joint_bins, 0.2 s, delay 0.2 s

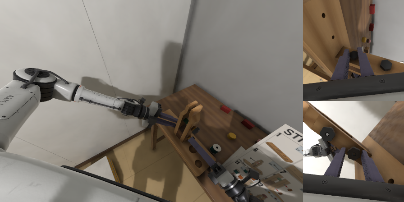R joints 44 63 -114 113 -104 -51 -152, 380 -114 83, 69 72 -1, 36 -35 -86, 43. L joints 80 39 -120 100 22 11 153, 457 -27 83, 19 -88 -44, 36 -35 87, 22. Torso joints 392. Base. Head 15 47. Camera 147 21 561, 66 18 -73, 26 -97 0

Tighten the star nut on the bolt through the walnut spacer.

128 128 128 128 128 128 128 44 128 128 128 128 128 128 128 0 128 128 128 128 128 128
